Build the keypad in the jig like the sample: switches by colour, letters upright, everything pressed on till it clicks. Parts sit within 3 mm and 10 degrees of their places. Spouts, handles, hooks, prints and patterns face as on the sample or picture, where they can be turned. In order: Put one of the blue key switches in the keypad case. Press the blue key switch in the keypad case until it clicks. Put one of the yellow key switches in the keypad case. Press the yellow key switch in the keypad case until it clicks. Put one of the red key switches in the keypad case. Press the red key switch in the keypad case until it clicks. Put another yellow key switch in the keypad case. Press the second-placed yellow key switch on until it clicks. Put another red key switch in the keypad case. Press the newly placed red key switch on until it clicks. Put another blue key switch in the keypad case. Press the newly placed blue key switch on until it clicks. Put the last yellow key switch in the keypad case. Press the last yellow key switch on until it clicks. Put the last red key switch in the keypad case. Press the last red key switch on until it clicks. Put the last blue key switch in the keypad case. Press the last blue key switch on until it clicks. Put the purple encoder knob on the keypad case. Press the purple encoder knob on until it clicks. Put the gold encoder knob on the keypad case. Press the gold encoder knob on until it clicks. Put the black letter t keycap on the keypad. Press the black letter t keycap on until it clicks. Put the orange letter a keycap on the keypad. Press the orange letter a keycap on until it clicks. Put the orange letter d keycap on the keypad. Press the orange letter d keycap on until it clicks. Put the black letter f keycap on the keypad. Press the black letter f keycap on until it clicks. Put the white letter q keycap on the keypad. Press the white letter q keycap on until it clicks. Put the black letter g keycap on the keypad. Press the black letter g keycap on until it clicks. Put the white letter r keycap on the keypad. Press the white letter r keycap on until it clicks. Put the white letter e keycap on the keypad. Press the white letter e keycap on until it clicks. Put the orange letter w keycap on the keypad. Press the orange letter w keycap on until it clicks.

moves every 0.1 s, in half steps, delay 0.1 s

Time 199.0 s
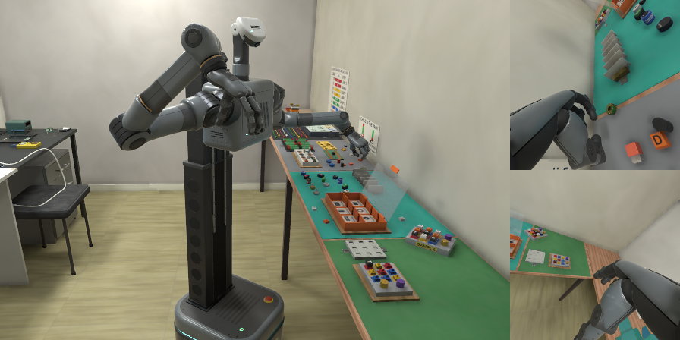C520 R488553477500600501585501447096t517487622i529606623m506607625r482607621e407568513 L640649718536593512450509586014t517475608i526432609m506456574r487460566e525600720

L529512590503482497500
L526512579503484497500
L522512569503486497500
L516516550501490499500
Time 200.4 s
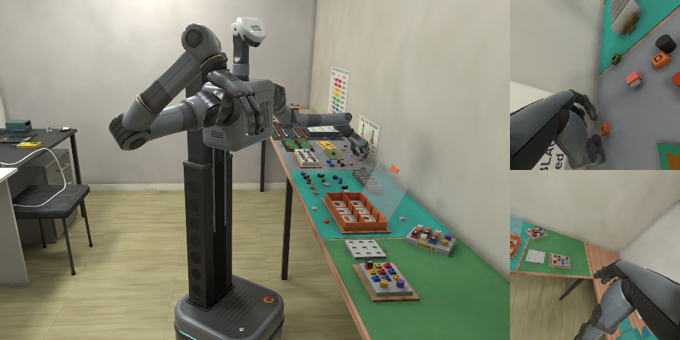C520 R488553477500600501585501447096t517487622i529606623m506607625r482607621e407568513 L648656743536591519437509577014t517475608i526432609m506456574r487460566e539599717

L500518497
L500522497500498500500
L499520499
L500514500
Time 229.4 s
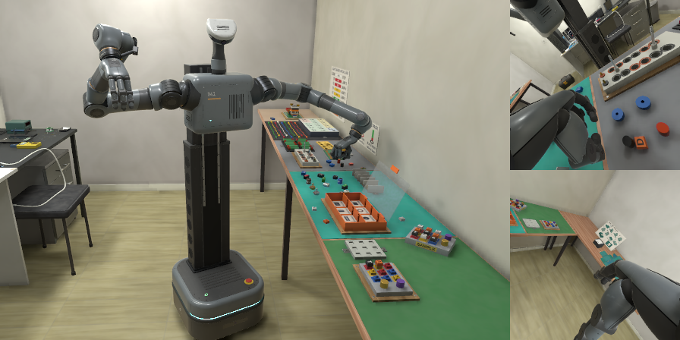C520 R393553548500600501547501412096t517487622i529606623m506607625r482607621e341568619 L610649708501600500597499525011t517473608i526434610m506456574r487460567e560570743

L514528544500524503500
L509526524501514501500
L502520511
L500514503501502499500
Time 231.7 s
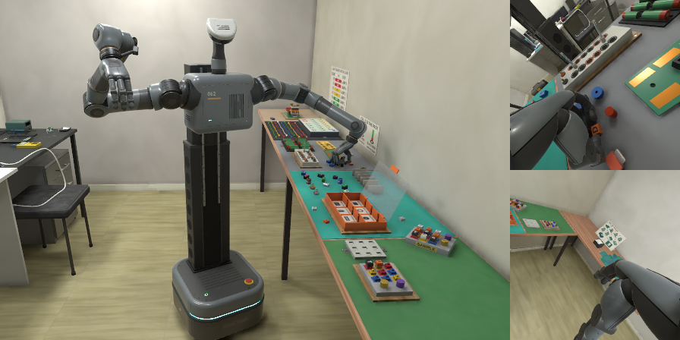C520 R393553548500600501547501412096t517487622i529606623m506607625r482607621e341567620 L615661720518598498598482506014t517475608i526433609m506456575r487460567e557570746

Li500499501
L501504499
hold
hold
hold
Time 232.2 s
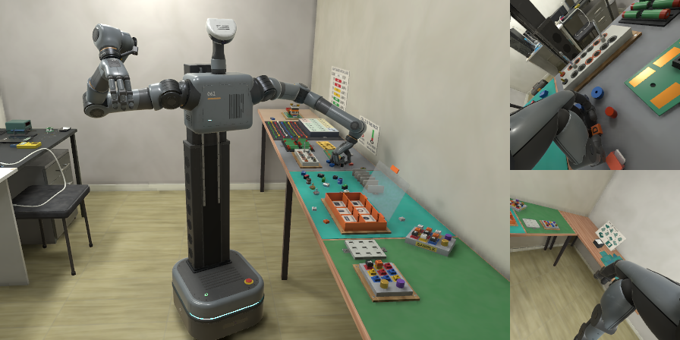C520 R393553548500600501547501412096t517487622i529606623m506607625r482607621e341567620 L615661720519598498598481506013t517475608i526433608m506456575r487460567e557571746

L501504499503500521500t500495500i499504501
L503504497504500540500
L507500496503498530500i499505500
Li499505500
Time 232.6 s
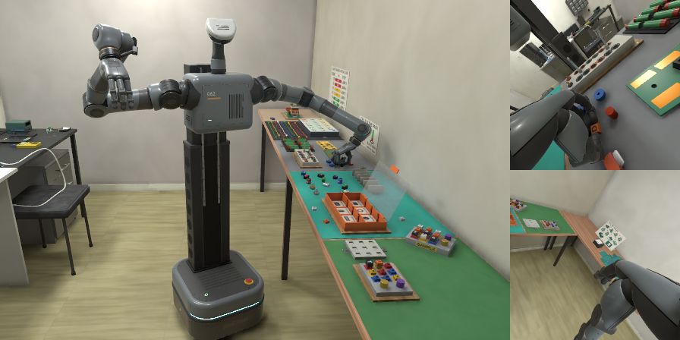C520 R393553548500600501547501412096t517487622i529606623m506607625r482607621e341567620 L615661720501600499600499506008t517471608i525437609m506456574r487460567e562574740

L499500501501500501500t500499500i499505500
Lt500499500i499505500
Lt501501499i500501499
Lt501499498i500502498m500500498r500500498
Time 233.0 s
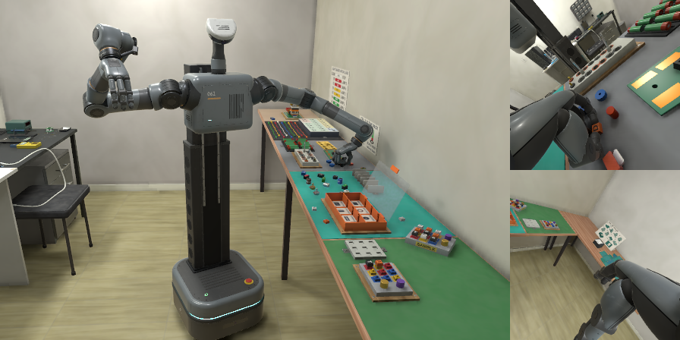C520 R393553549500600501547501412096t517487622i529606623m506607625r482607621e341567620 L615661720499600500600501506004t517470608i525441610m506456574r487460567e564576737

Lt501498498m500500497r500500497
Lt501496499i500504499m500500497
Lm500500497r500500497
L500498500m500500497r500500497
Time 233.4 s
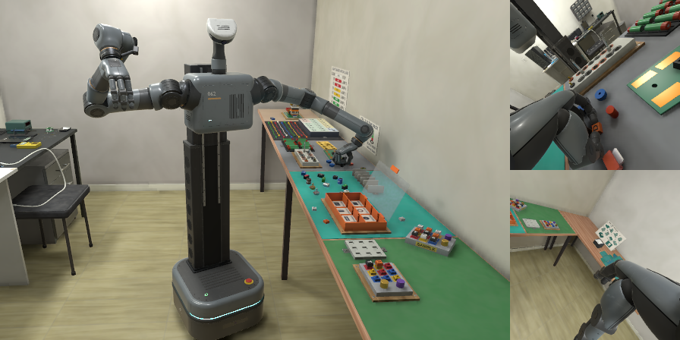C520 R393553548500600501547501412096t517487622i529606623m506607625r482607621e341567620 L615661720499600500600501506004t517470607i525442609m506456572r487460564e564576737

L500494500t500496499i500504498m500500497r500500497
L500488500t500495499m500500497r500500497
L500480500m500500497r500500497
L500476500
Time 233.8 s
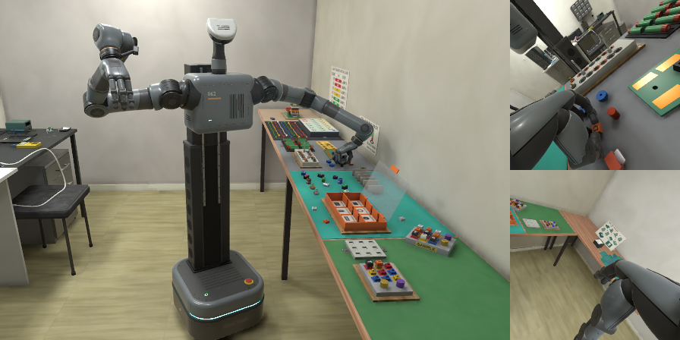C520 R393553548500600501547501412096t517487622i529606623m506607625r482607621e341567620 L615659720499600500600501506004t517470608i525442609m506456568r487460560e564575738

L500478500
L501484499i500505498m500499499r500499499
hold
L500498500
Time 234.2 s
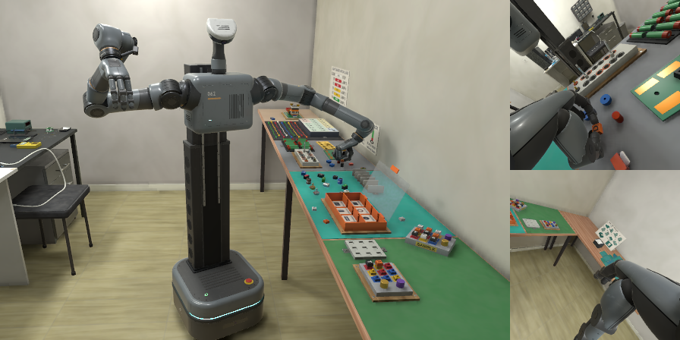C520 R393553548500600501547501412096t517487622i529606623m506607625r482607621e341567620 L615655720499600500600501506004t517469608i525442610m506455566r487459558e563572739

hold
hold
L497492497500498500500
L495482488500494500500
L488472475500490500500
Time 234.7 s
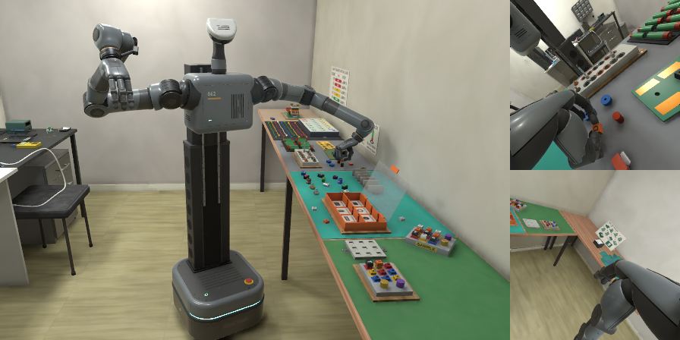C520 R393553548500600501547501412096t517487622i529606623m506607625r482607621e341567620 L615654719499600500600501507004t517469608i525442610m506455565r487459558e563571739

L482466460500484500500e488472516
L473470438499478499500e488476516
L467480419500474500500e488488514
L462488408499472501500e495498507
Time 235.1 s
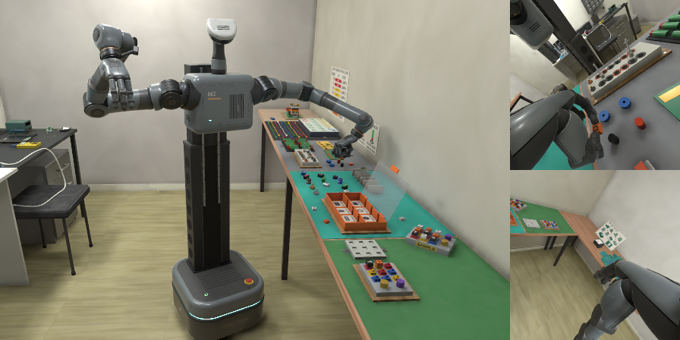C520 R393553548500600501547501412096t517487622i529606623m506607625r482607621e341567620 L610647708500600500598500521004t517469608i525442610m506455565r487459558e561566743

L460492401499472501500e494504505
L462494399499472501500e499500501
L461496398499472501500
L459496402500472500500
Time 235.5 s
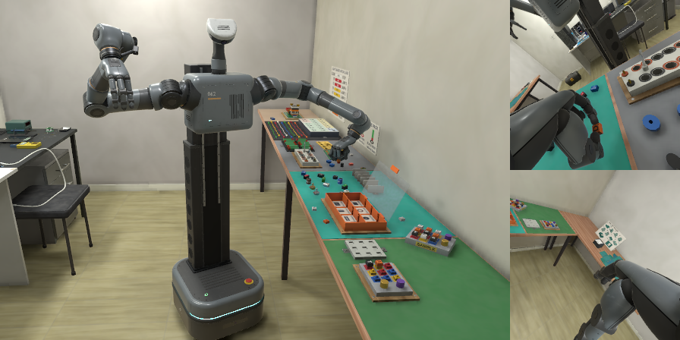C520 R393553548500600501547501412096t517487622i529606623m506607625r482607621e341568619 L602646689500600500592500538004t517469608i525442610m506455565r487459558e560566743

L459494399499472499500
L459494399497472500500e509500489
L462494399497472500500e513496485
L462494399497472500500e516494482
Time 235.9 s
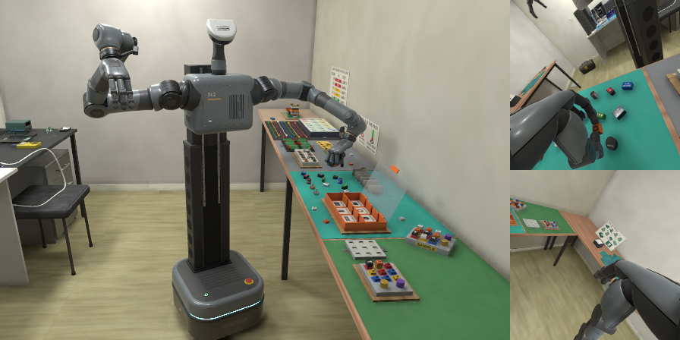C520 R393553548500600501547501412096t517487622i529606623m506607625r482607621e341567619 L592644665499600501581500559004t517469608i525442610m506455565r487459558e563566740

L459496399497472500500e519496477
L459494399497472500500e522492471
L462494399497472500500e527486464
L462494399497472500500
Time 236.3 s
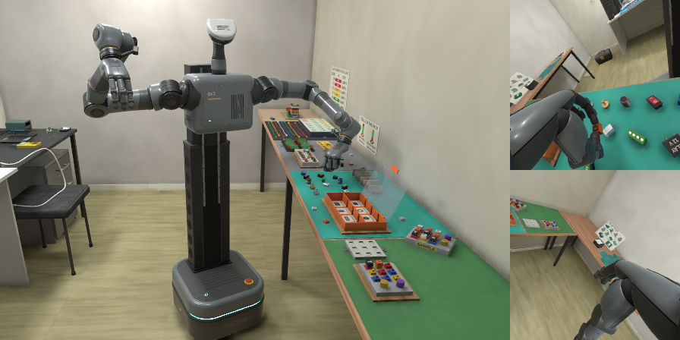C520 R393553548500600501547501412096t517487622i529606623m506607625r482607621e341567619 L584643646499600500568500573004t517469608i525442610m506455565r487459558e567565736

L461494398497472500500
L461494398497472500500
L462496399497472500500
L463496398497470500500
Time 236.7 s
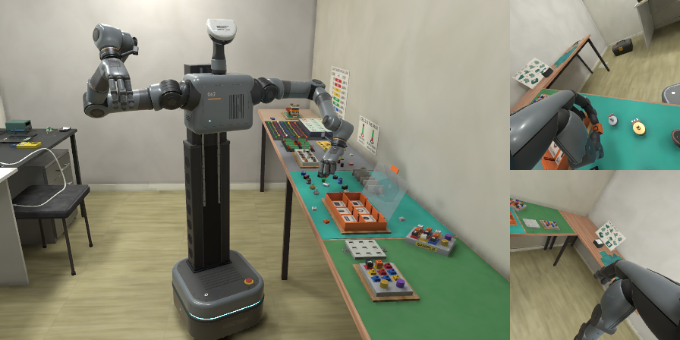C520 R393553548500600501547501412096t517487622i529606623m506607625r482607621e341568619 L575642624499600500551501586004t517469608i525442610m506455565r487459558e573564725

L461494398497470497500e512572448
L461494398497472497500
L462494399497472500500
L463494401497472500500
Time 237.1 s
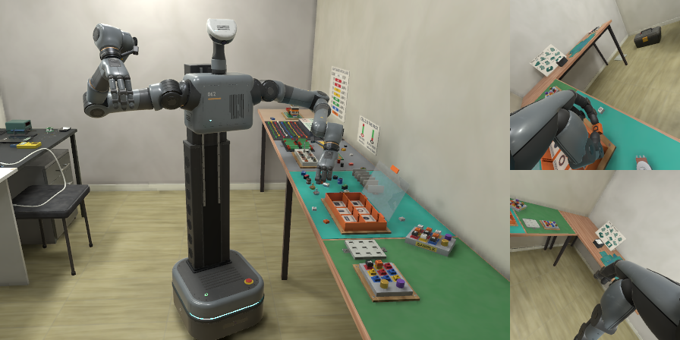C520 R393553548500600501547501412096t517487622i529606623m506607625r482607621e341567619 L566641602499600499532501595004t517469608i525442610m506455565r487459558e576578713

L466494409499474499500
L475496431499480499500
L484498455499488499500
L492500480
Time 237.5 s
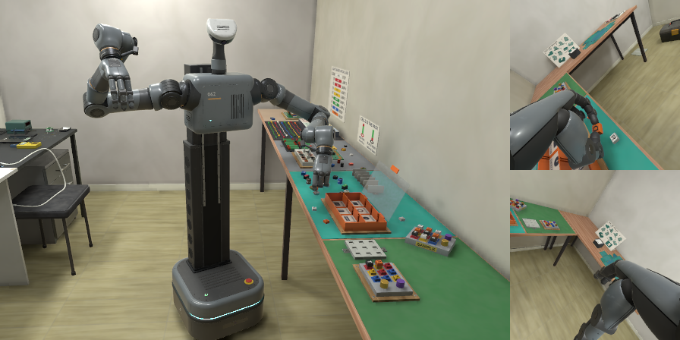C520 R393553548500600501547501412096t517487622i529606623m506607625r482607621e341568619 L558639583498600499514501599004t517469608i525442610m506455565r487459558e575592697

L497500494499498499500
hold
hold
hold
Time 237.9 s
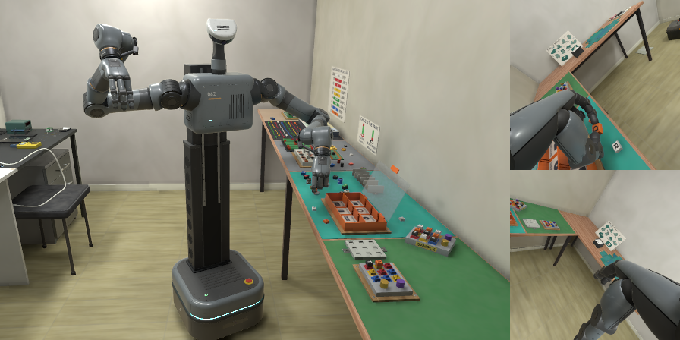C520 R393553548500600501547501412096t517487622i529606623m506607625r482607621e341568619 L557639581499600498511502599004t517469608i525442610m506455565r487459558e574594695

B505500500
B514500500
B524500500
L505504493 B534500500
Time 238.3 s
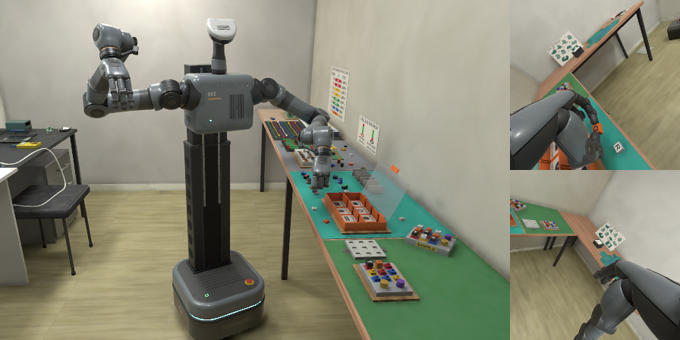C520 R394553547500600500547500412096t517487622i529606623m506607625r482607621e342568617 L558639579500600498512502599004t517469608i525442610m506455565r487459558e576594693

B542500500
B550500499
B556500499
B561500499
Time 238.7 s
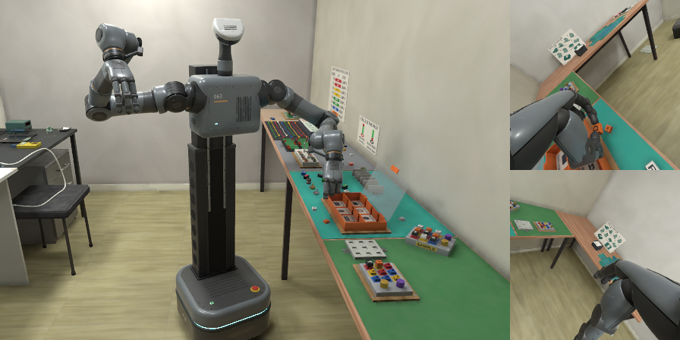C520 R404553528500600501547500412096t517487622i529606623m506607625r482607621e353568596 L568639560499600498512502599004t517469608i525442610m506455565r487459558e587594671

B565500500
B567500500
B568500500
B566500500
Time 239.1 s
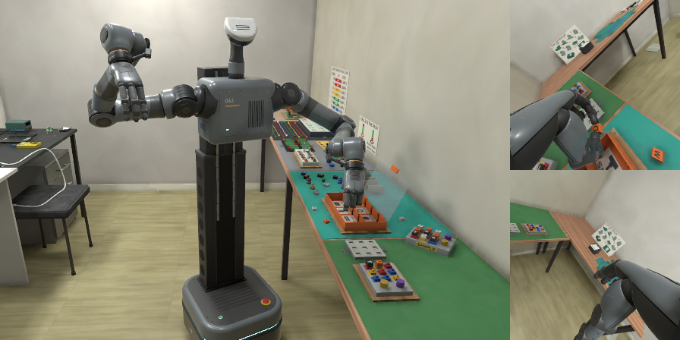C520 R416553506500600501547500412096t517487622i529606623m506607625r482607621e364568577 L580639538499600498512502599004t517469608i525442610m506455565r487459558e597594652

B565500500
B561500500
B555500500
B549500500
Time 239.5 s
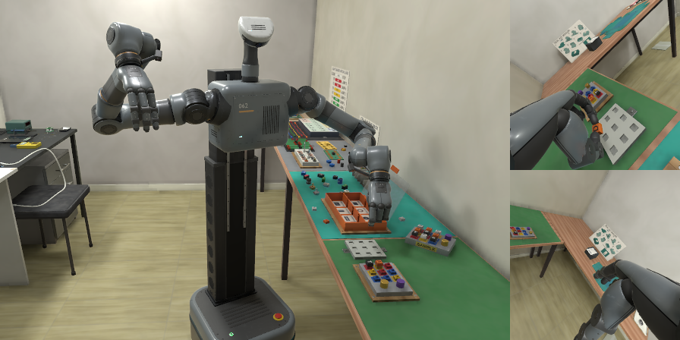C520 R431554478500600501547501412096t517487622i529606623m506607625r482607621e380568547 L595640510499600498512502599004t517469608i525442610m506455565r487459558e613594622

B541500500
B532500499
B523500499
B513500500
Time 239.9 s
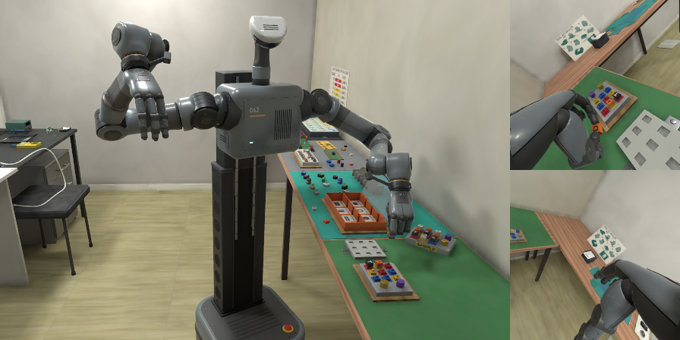C520 R439554463500600501547501412096t517487622i529606623m506607625r482607621e387567534 L603640495499600499512501599004t517469608i525442610m506455565r487459558e621594608

hold
hold
L495498494499496501500 B500500500
L490500477499492501500
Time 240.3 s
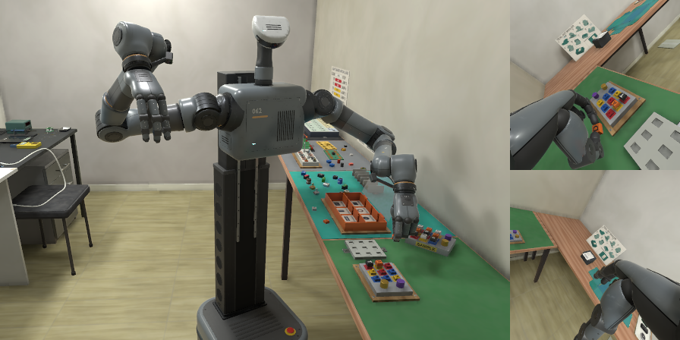C520 R440553462500600501547501412096t517487622i529606623m506607625r482607621e387567533 L604640493499600498512502599004t517469608i525442610m506455565r487459558e621594607

L481506452497484500500
L473510432496476501500
L467516422494470503500
L464518422491468502500
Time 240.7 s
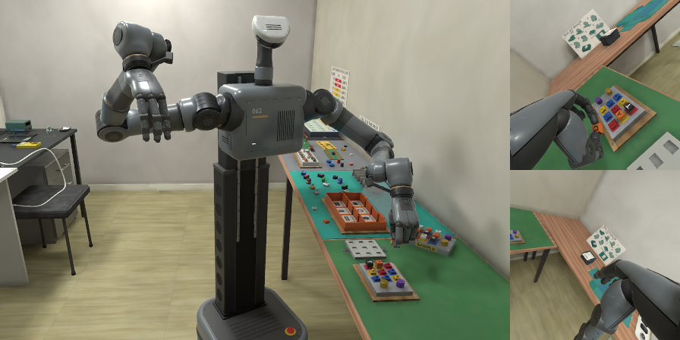C520 R440553461500600501547501412096t517487622i529606623m506607625r482607621e387568533 L600641484498600497500503600004t517469608i525442610m506455565r487459558e618600599

L466522428492470500500
L474526439494476500500
L482526460494484500500
L490522477497490500500
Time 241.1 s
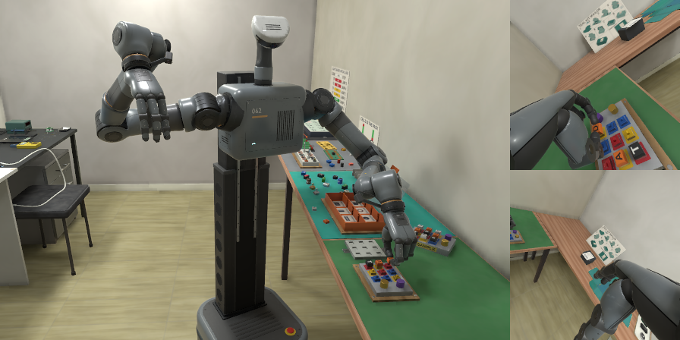C520 R439553461500600501547501412096t517487622i529606623m506607625r482607621e387568533 L593645468499600492479508597004t517469608i525442610m506455565r487459558e608609584

L495516491
L499510499
L501506501
hold
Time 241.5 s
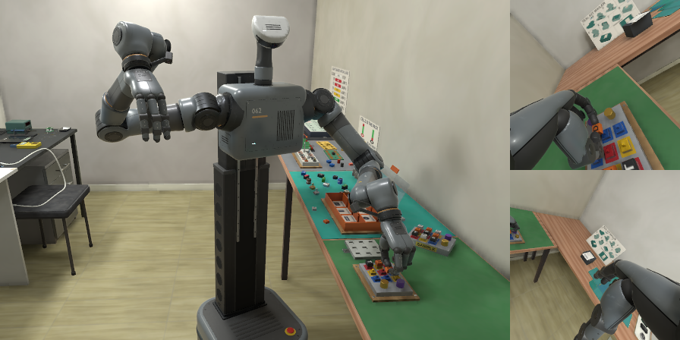C520 R440553462500600501547501412096t517487622i529606623m506607625r482607621e387568533 L592649465499600491475509596004t517469608i525442610m506455565r487459558e605611582

hold
hold
hold
L499502499499496501500
L497506500497490500500
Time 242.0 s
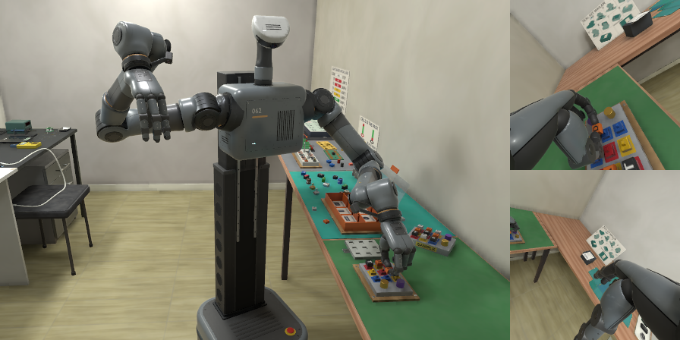C520 R440553462500600501547501412096t517487622i529606623m506607625r482607621e388568533 L592649465499599490474509596004t517469608i525442610m506455565r487459558e605611582

L497512500500490500500
L497514500501492499500
L497512500
L499510501
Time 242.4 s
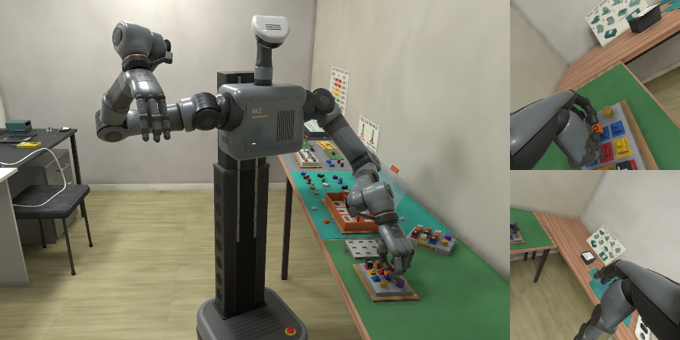C520 R440553461500600501547501412096t517487622i529606623m506607625r482607621e388568533 L591652465500599490468510594004t517469608i525442610m506455565r487459558e603613582

Lt501497499i500505497r500499500
hold
L501502499
hold
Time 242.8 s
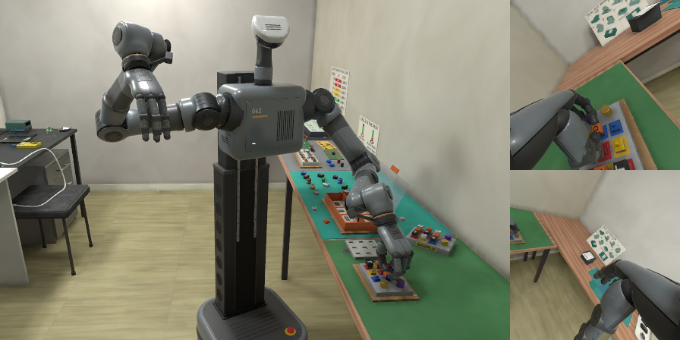C520 R440553462500600501547501412096t517487622i529606623m506607625r482607621e387568533 L591652465500599490468510594004t517470608i525443609m506455565r487458558e602613582

hold
Lt500497499i500503498
L500500500501500501500t500499500i500501500
Lt500501500i500499500
Lt500502500i500499500
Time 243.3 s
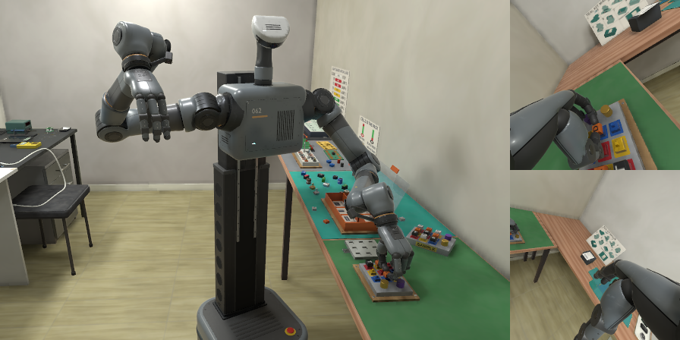C520 R440553462500600501547501412096t517487622i529606623m506607625r482607621e387568533 L591652465500600491468509594005t517470608i525442609m506455565r487458558e602613581

Lt500503500i500498500
Lt500503500i500497500
Lt500503500i500497500
Lt500501500i500496500m500500501r500501501
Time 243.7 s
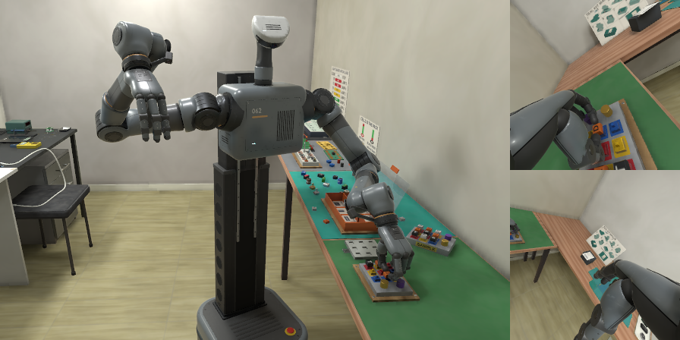C520 R440553461500600501547501412096t517487622i529606623m506607625r482607621e387568533 L591652465500600491468509594010t517473607i525439609m506455565r487458558e602613581

L500498500503500500500
L500494500506500500500
L500482497510500502500t501500500m500501502r500500502
L500472497515500502500t501498500m500501505r500501505
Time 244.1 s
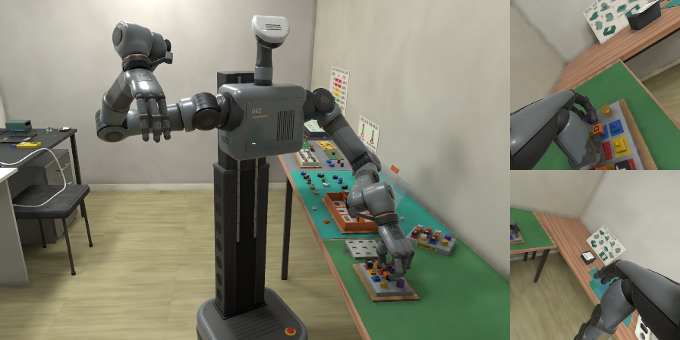C520 R440553462500600501547501412096t517487622i529606623m506607625r482607621e387568533 L591652465499600494468506595011t517474608i525436609m506455566r487459559e603612580

L500480500511500500500m500500506r500501505
L500492500t500498500m500500506r500501505
hold
Lr500500502
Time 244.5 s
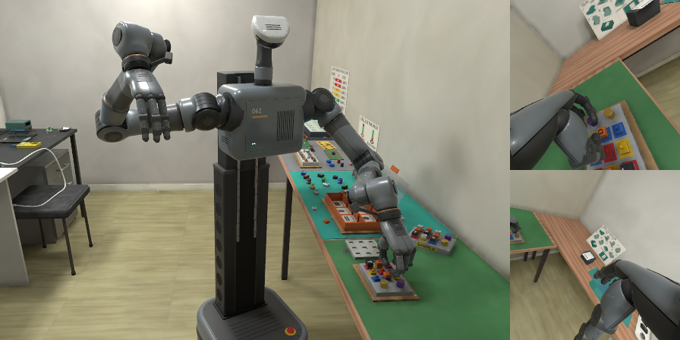C520 R440553461500600501547501412096t517487622i529606623m506607625r482607621e387568533 L591648465499600500468500595009t517472608i525436609m506456573r487460565e603610577

L498500504503500500500m500500501
L495496524508500500500r500500501
L491494541515500502500
L493498539521500502500
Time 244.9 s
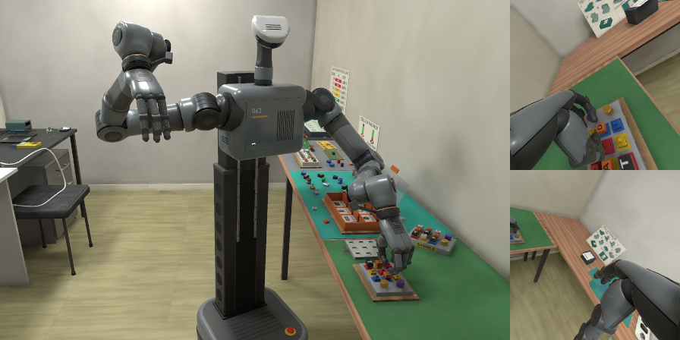C520 R440553461500600501547501412096t517487622i529606623m506607625r482607621e387568533 L590648468499600504468495595008t517471608i525436609m506456575r487460566e604610577

L493502528520500501500
L497510514515500502500
L499518501510500502500
L499524499506500500500
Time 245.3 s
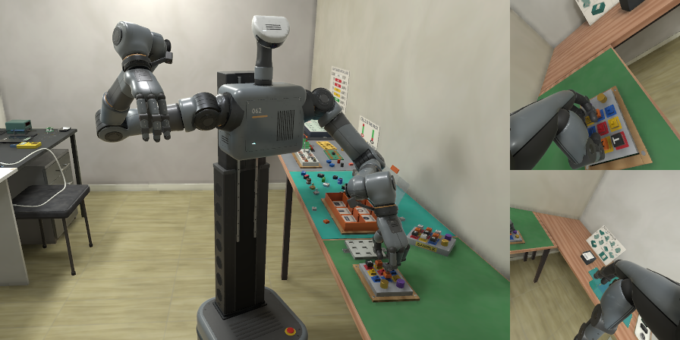C520 R440553462500600501547501412096t517487622i529606623m506607625r482607621e387568533 L589649474497598517468483593008t517471608i525436609m506456575r487460567e605609577

L500528500
L500534503
L500540506i500497501
L500542506i500496502
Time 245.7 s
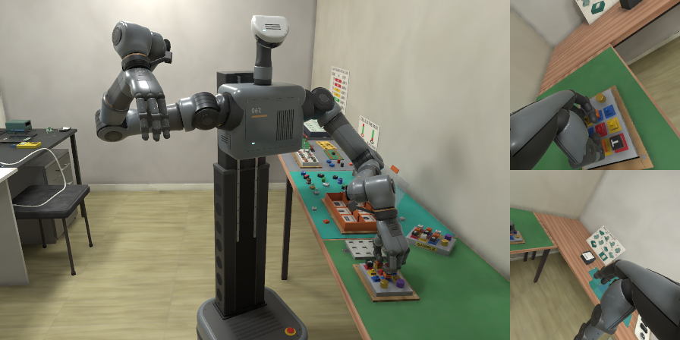C520 R439553462500600500547500412096t517487622i529606623m506607625r482607621e388567533 L589651473498599515468485593007t517471608i525439607m506456575r487460567e604609576

L501536507i500495503
L500520508i500494505e506496497
L500502508i500493505
L500492506503500500500i500494505
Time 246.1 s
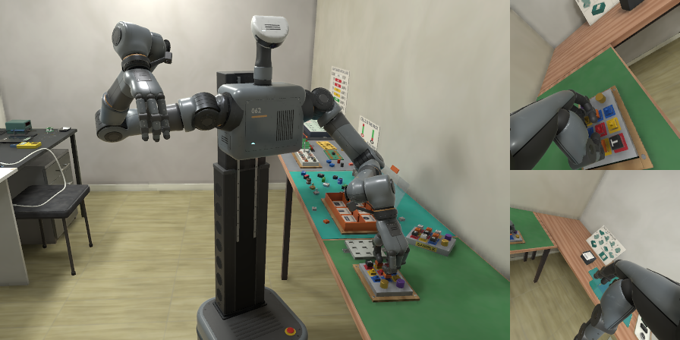C520 R439553462500600501547500412096t517487622i529606623m506607625r482607621e388568533 L589651473498599515468485593008t517471608i525438608m506456575r487460567e604609577

L503488503493500498500i500495503
L511486500483500496500
L518488502475500496500i500501499
L513494502482500498500i500503498
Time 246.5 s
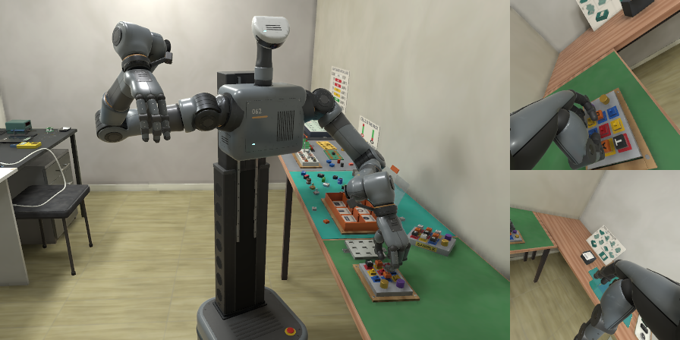C520 R439553461500600501547501412096t517487622i529606623m506607625r482607621e387568533 L591648473500600504468496595011t517472608i526432611m506456575r487460567e606610582

hold
Li500502499
Li500501499
L499500501503500500500
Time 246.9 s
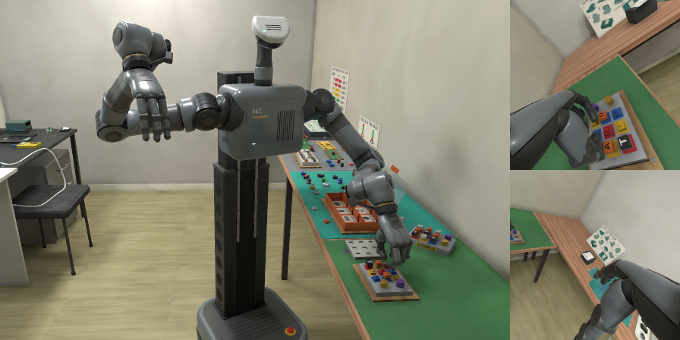C520 R440553461500600501547501412096t517487622i529606623m506607625r482607621e387568533 L592648473500600502468498595009t517471608i526436609m506456575r487460567e606610584

L493502501513500502500
L489504500525500504500
L487508498525502504500
L490514498515502502500
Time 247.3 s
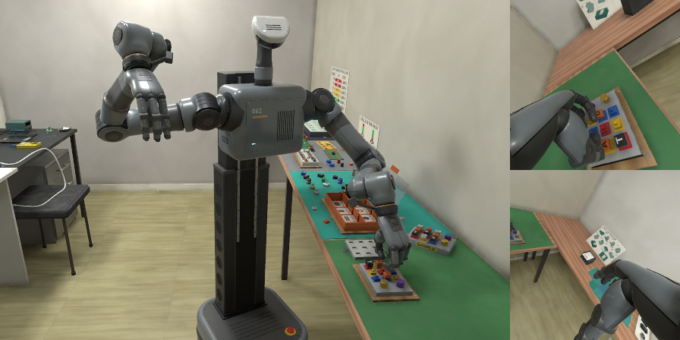C520 R440553462500600501547501412096t517487622i529606623m506607625r482607621e387568533 L590649474498599516468485594009t517471608i526436609m506456575r487460567e605609577

L494522500507500502500
L500530503
L501538504
L500546506i500498502
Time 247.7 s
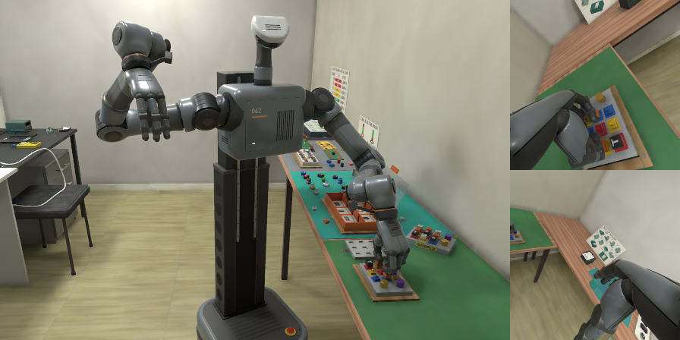C520 R439553462500600500547500412096t517487622i529606623m506607625r482607621e388568533 L589651473498599516468484593008t517471608i525438607m506456575r487460567e604609576

L500546506
L500544508i500496504
Li500495505
L500540511i500494506
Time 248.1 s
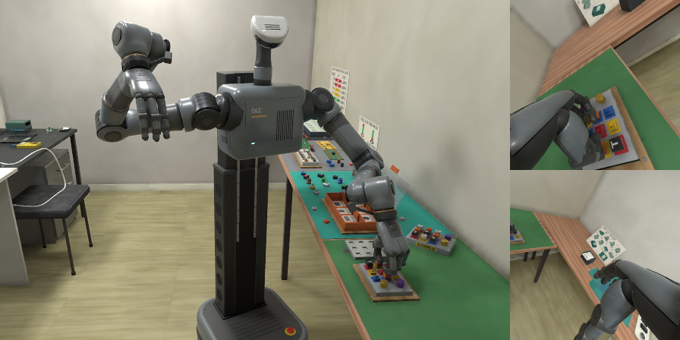C520 R439553462500600500547500412096t517487622i529606623m506607625r482607621e388568533 L589651472498599514468486594007t517471608i525440606m506456575r487460567e604609577

L501520510i500493507
L501502510
L500492506504500499500i500494505
L503486503493500498500
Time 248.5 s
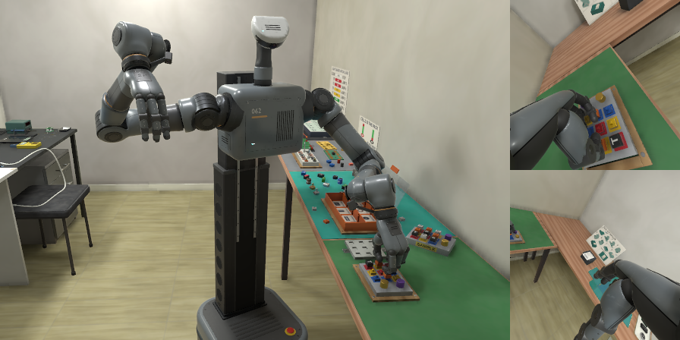C520 R439554462500600501547501412096t517487622i529606623m506607625r482607621e387568533 L589650474498599516468484593009t517471608i525436611m506456575r487460567e604609577

L510484502482500498500i500496501
L518488502476500495500i500501498
L513496502483500496500i500503497
L506500500i500504497
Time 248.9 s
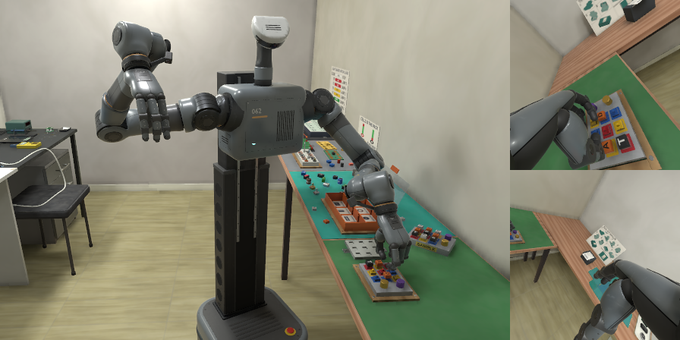C520 R440553462500600501547501412096t517487622i529606623m506607625r482607621e387568533 L592648473500600502468498595010t517472608i526434611m506456575r487460567e606611584

hold
hold
L496494504t500503500i500497500
L490488512e507494507
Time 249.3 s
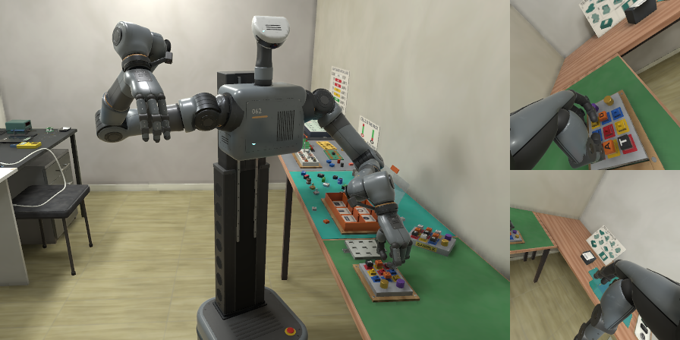C520 R440553461500600501547501412096t517487622i529606623m506607625r482607621e387568533 L592648473500600502468498595009t517472608i525436609m506456575r487460567e606611584

L481480523497500500500t500503500
L472474531496502498500
L466476537497502500500
L466478537497502500500
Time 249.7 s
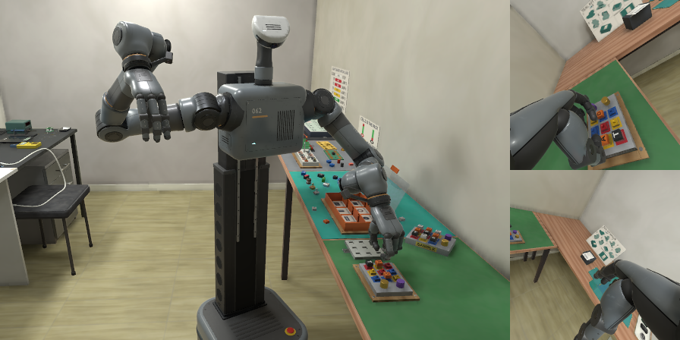C520 R440553461500600501547501412096t517487622i529606623m506607625r482607621e387567533 L587643479501600499469501595013t517475608i526433609m506456575r487460567e607611587

L476486527
L487494515
L494498505
hold
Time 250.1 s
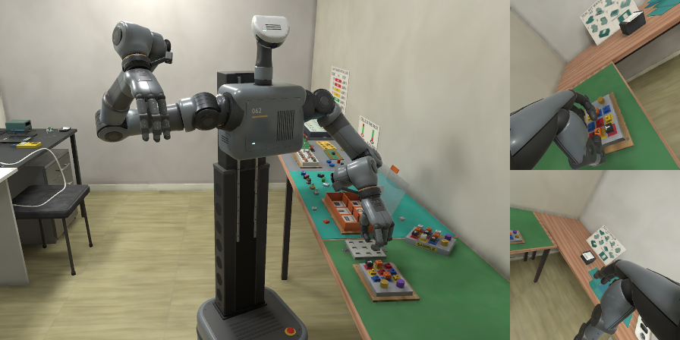C520 R440553462500600501547501412096t517487622i529606623m506607625r482607621e387567533 L582640484500600498469502595014t517475608i526433609m506456575r487460567e607612591

hold
hold
B499500501
B495500508
B486500523
